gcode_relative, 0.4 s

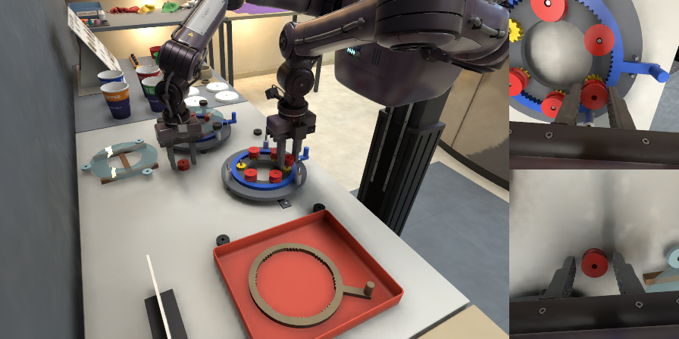R 580 -138 20, 0 0 -100, 100 0 0, 46. L 348 29 70, 0 0 -100, -100 -1 0, 31. Base. Camera 714 591 519, -35 -73 -59, -90 43 1

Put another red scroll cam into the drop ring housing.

T1 G91 G1 X0.2 Y-0.4 Z-3.9
T2 G91 G1 X-0.1 Y0.0 Z-4.9 A0.0 B0.0 C0.0 S15.7
